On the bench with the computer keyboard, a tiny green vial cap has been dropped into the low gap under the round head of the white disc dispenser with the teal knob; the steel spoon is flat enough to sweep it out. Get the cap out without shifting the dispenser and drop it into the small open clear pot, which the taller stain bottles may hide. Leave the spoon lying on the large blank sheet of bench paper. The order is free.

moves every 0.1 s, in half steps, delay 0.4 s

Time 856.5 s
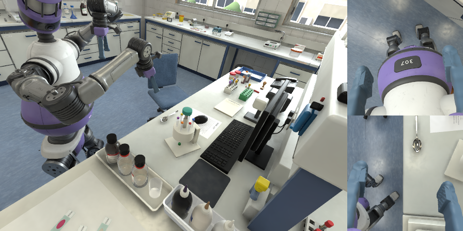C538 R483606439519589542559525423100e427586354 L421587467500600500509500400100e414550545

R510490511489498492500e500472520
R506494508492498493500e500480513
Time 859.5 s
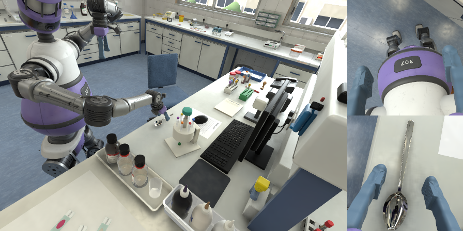C538 R503674460532587538576500435054e440607376 L421587467500600500509500400100e414550545

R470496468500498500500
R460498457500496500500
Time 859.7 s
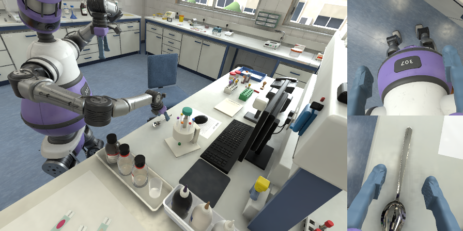C538 R503674460532587538576500435054e440607376 L421587467500600500509500400100e414550545

R458500453500496500500
R464500461500496500500
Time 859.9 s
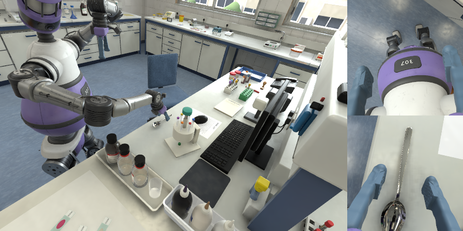C538 R503674460532587538576500435054e440607376 L421587467500600500509500400100e414550545

R474500472
R486502484
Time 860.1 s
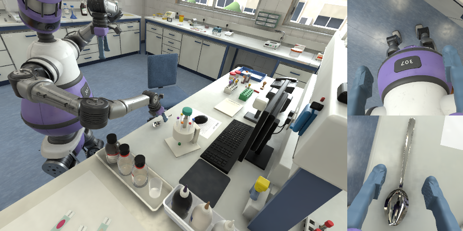C538 R499673456532587538577500436054e438606371 L421587467500600500509500400100e414550545

hold
hold
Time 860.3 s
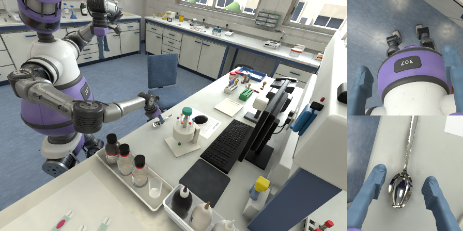C538 R494673450532586539578499437054e435605365 L421587467500600500509500400100e414550545

hold
R505516506501500502500e509498514
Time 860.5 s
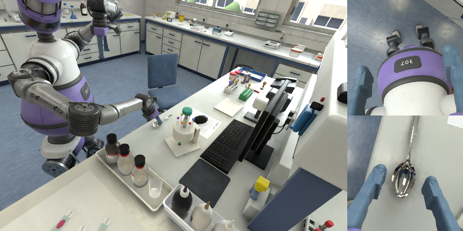C538 R492673448532586539578499438054e433605361 L421587467500600500509500400100e414550545

R510532511501498502500e512512521
R509534509e507520515
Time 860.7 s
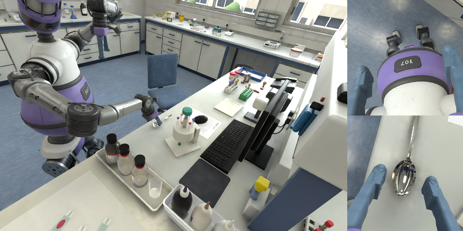C538 R491673448532586539578499438054e432605360 L421587467500600500509500400100e414550545

R504528505e504514509
R501514502
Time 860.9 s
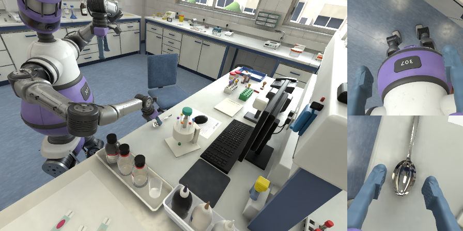C538 R492674448531587539578500438054e433605361 L421587467500600500509500400100e414550545

R500504500
hold
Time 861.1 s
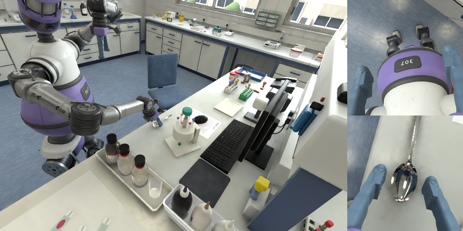C538 R493678449530587539579500438054e434606363 L421587467500600500509500400100e414550545

R500502500500500500478
hold
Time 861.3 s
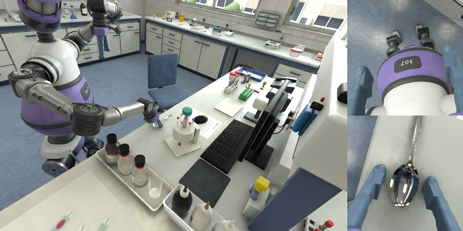C538 R493681449530587540579500439054e434608364 L421587467500600500509500400100e414550545

hold
hold
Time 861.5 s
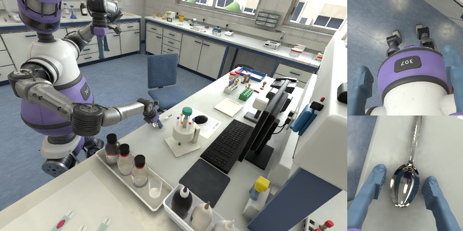C538 R493681450531587540579500438054e434608364 L421587467500600500509500400100e414550545

hold
hold
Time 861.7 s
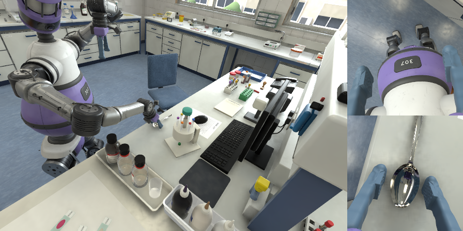C538 R493681450531587539579500438053e434608364 L421587467500600500509500400100e414550545

hold
hold
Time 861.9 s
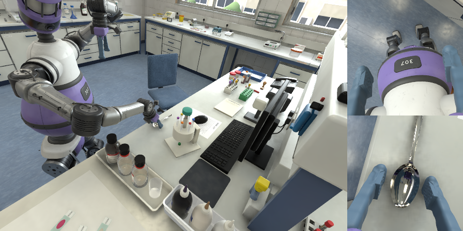C538 R493681450531587539579500438054e434608364 L421587467500600500509500400100e414550545

R501500502
R501500502501500502492
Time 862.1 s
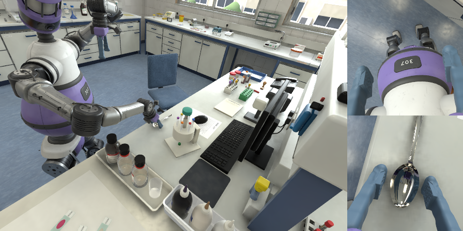C538 R493681449531587539579500438045e434608364 L421587467500600500509500400100e414550545

hold
hold
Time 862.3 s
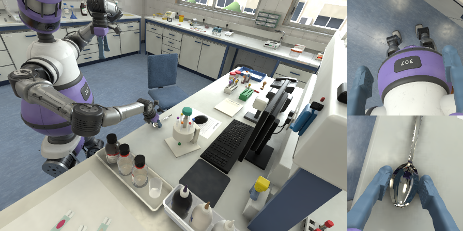C538 R493681449531587539579500438038e434608364 L421587467500600500509500400100e414550545

R493494485499508498500
R484486470497518499500
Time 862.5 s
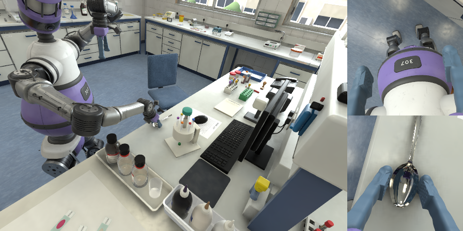C538 R493681449530587539579500438038e434608364 L421587467500600500509500400100e414550545

R476484454498524501500
R471488443499528503500
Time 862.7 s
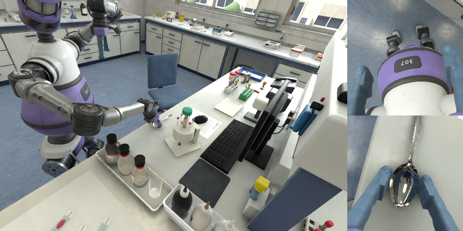C538 R493681450530587540579501438038e434608364 L421587467500600500509500400100e414550545

R469488439499532503500
R471486443497534504500
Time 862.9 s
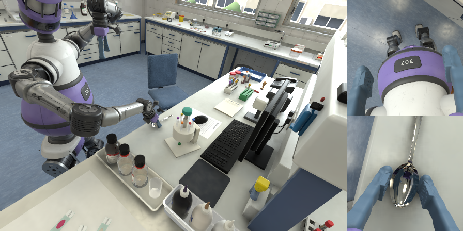C538 R492680447532587538576500435038e434607363 L421587467500600500509500400100e414550545

R470484445497532504500
R470484445499532503500
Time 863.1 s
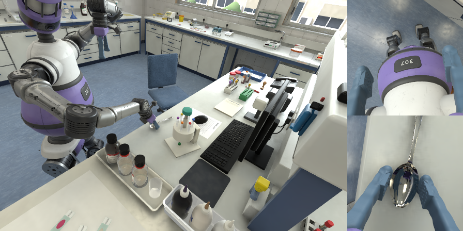C538 R489678442536587534569500428038e431606359 L421587467500600500509500400100e414550545

R470486445499532503500
R470486445497532504500
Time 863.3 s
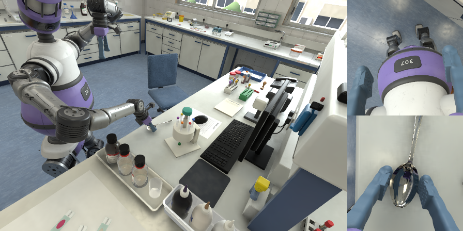C538 R486677435539588529559500419038e428605353 L421587467500600500509500400100e414550545

R468486442497532504500
R470490441499532503500
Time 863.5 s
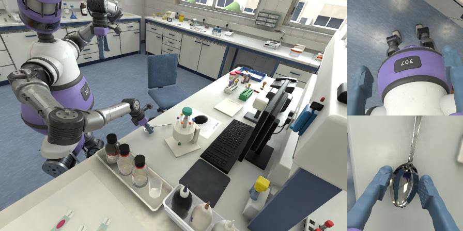C538 R482675429541588523549500413038e424604349 L421587467500600500509500400100e414550545

R474496448499526503500
R481500460499518503500
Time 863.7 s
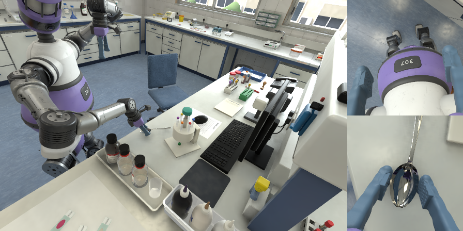C538 R479673423543589517537500407038e421603345 L421587467500600500509500400100e414550545

R490502478
R497502495500502500500
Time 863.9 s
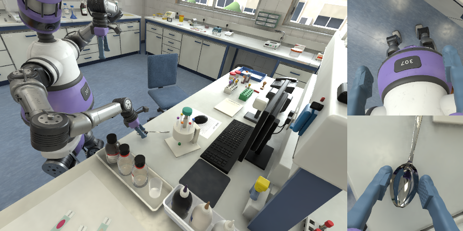C538 R475672416544589511526500403038e417603342 L421587467500600500509500400100e414550545

R500500500
hold
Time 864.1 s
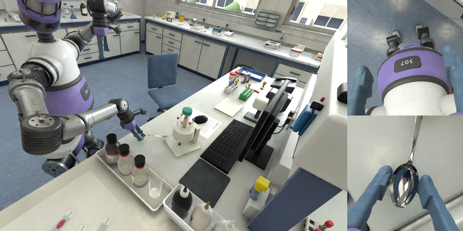C538 R473671411544590507517500401038e413603338 L421587467500600500509500400100e414550545

R504500500
R523506502493500499500
